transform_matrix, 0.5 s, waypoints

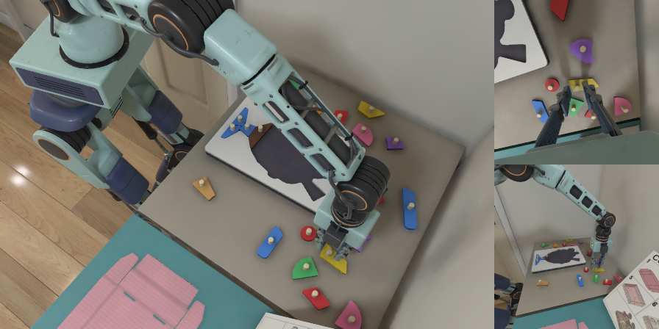R 638 -215 798, 0 0 -100, 95 -30 0, 30. Base. Camera 563 -558 1634, -16 49 -86, 95 31 0
matrix: 0.300 0.954 0.003 0.638 0.954 -0.300 0.004 -0.215 0.004 0.002 -1.000 0.798; gripper: 0.030
base: 0.000 0.000 0.000

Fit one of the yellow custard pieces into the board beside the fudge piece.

matrix: 0.299 0.954 -0.003 0.639 0.954 -0.299 -0.001 -0.216 -0.002 -0.002 -1.000 0.783
